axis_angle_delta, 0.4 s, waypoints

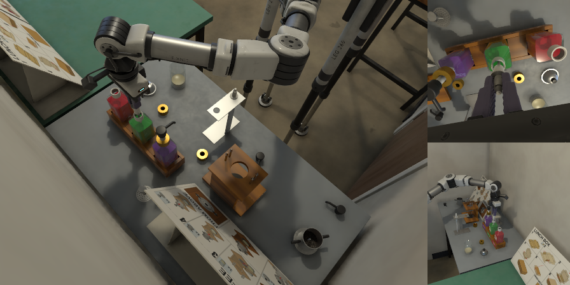R 802 -113 223, 0 1 -100, -1 -100 -1, 12. Base. Camera 1008 329 899, -36 -27 -89, -69 72 6

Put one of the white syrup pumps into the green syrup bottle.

position: -0.1 0.0 -4.1; gripper: 0.0
base: 0.0 0.0 0.0
